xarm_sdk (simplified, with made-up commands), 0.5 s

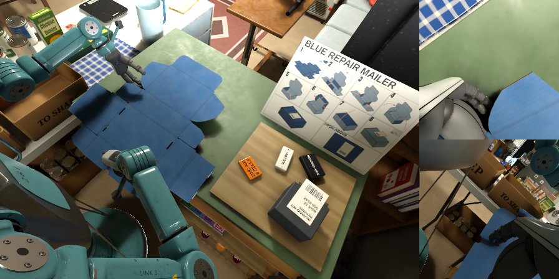R 288 -55 1, 0 1 -100, 0 100 1, 96, tips 15 -13 123, 21 106 124, 4 106 125. L 588 134 56, 15 -95 -27, 4 -26 96, 66, tips 15 -6 125, 21 -87 125, 4 -87 125. Base. Camera 191 -399 720, 45 23 -86, 59 -81 9
right.set_servo_cartesian([288.4, -54.6, 0.9, 179.5, -0.1, -179.9])
right.set_gripper_position(850)
right.move_thumb(14.8, -12.6, 122.9)
right.move_index(21.2, 105.8, 124.2)
right.move_middle(4.0, 106.3, 125.4)
left.set_servo_cartesian([587.8, 134.1, 55.7, 105.4, -0.3, 9.2])
left.set_gripper_position(582)
left.move_thumb(15.1, -6.3, 124.6)
left.move_index(21.0, -87.4, 125.4)
left.move_middle(4.3, -86.6, 125.2)
base.move(0.0, 0.0, 0.0)

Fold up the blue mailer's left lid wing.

right.set_servo_cartesian([332.7, -48.6, 39.9, 178.1, 13.8, -180.0])
right.set_gripper_position(848)
right.move_thumb(14.9, -12.7, 123.1)
right.move_index(21.1, 105.9, 124.4)
right.move_middle(4.2, 106.2, 125.5)
left.set_servo_cartesian([588.2, 111.9, 55.8, 105.2, -0.2, 9.2])
left.set_gripper_position(587)
left.move_thumb(15.2, -5.6, 124.9)
left.move_index(20.9, -87.5, 125.4)
left.move_middle(4.3, -88.7, 125.2)
base.move(0.0, -0.2, 0.0)
